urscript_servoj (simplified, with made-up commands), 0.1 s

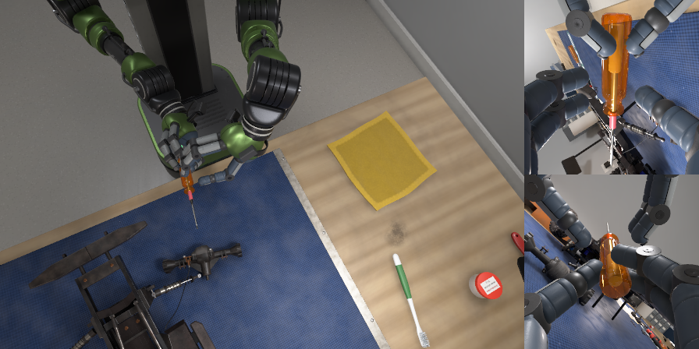R joints -17 -20 118 -18 -22 51, 558 -155 91, 92 -19 35, -40 -50 77, 8, tips 0 -14 144, 12 8 145, -12 15 146. L joints -22 30 94 16 -100 -77, 596 -144 118, 0 -88 -47, 41 43 -81, 36, tips 0 27 145, 12 -26 146, -12 -25 147. Torso joints 546. Camera 847 -165 722, -30 21 -93, 44 90 6
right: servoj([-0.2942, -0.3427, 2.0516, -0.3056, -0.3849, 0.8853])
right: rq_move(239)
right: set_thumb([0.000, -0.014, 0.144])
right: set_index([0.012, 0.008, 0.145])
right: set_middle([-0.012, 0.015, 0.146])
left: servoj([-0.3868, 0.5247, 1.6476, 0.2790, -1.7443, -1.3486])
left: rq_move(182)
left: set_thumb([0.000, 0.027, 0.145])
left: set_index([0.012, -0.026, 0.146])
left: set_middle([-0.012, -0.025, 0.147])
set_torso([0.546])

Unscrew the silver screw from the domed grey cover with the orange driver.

right: servoj([-0.3242, -0.3648, 2.0870, -0.2191, -0.4063, 0.9638])
right: rq_move(255)
right: set_thumb([0.000, 0.011, 0.131])
right: set_index([0.012, -0.011, 0.135])
right: set_middle([-0.012, -0.009, 0.135])
left: servoj([-0.3467, 0.5891, 1.5752, 0.2854, -1.7428, -1.5532])
left: rq_move(181)
left: set_thumb([0.000, 0.028, 0.145])
left: set_middle([-0.012, -0.026, 0.147])
